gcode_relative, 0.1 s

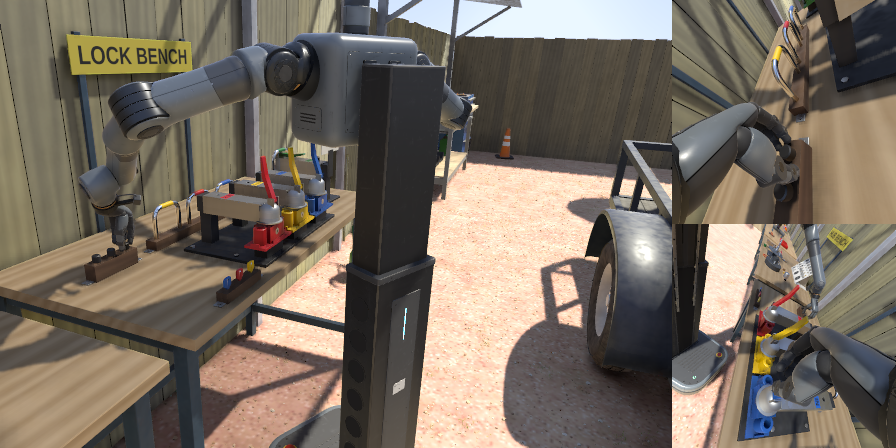R 391 -261 1159, 1 0 -100, -4 100 0, 14, tips 17 31 123, 25 62 124, 6 62 125, -14 62 121. L 483 440 928, 0 0 -100, -84 55 0, 32, tips 17 -20 124, 26 -70 125, 6 -68 125, -14 -68 121. Base. Camera -841 856 1437, 70 -64 -33, -67 -75 3

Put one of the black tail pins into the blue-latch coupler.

T1 G91 G1 X0.0 Y0.0 Z0.0 A0.0 B0.0 C0.0 S13.6
T2 G91 G1 X0.1 Y0.2 Z-1.1 A0.0 B0.0 C0.0 S12.4
T2 M100 (thumb) 0.0 -3.7 0.0
T2 M100 (index) -0.4 1.0 0.0
